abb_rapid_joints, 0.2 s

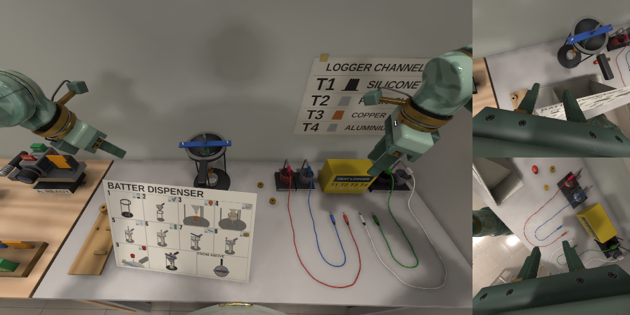R joints 68 66 -55 116 -136 126 -62, 395 -323 1205, 4 8 -100, 90 -45 0, 44. L joints 67 72 -61 116 106 -86 37, 455 314 1193, 36 -23 -90, -51 -86 2, 46. Torso joints 500. Base. Head 0 47. Camera 104 -1 1538, 68 0 -73, -1 -100 0
T_ROB_R: MoveAbsJ [67.5,66.2,-54.9,115.6,-136.2,125.9,-61.6], vmax, fine, tool0;
T_ROB_R: g_MoveTo 43.6;
T_ROB_L: MoveAbsJ [67.0,71.9,-61.2,115.8,106.5,-86.5,37.1], vmax, fine, tool0;
T_ROB_L: g_MoveTo 45.7;
Set_torso [500.3];
Set_base [0.0,0.0,0.0];
Set_head [-0.3,47.1];

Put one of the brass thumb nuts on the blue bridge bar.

T_ROB_R: MoveAbsJ [67.6,66.2,-54.9,115.7,-136.2,125.9,-61.5], vmax, fine, tool0;
T_ROB_L: MoveAbsJ [67.0,72.0,-61.2,115.8,106.5,-86.4,37.0], vmax, fine, tool0;
Set_base [0.0,0.0,6.3];
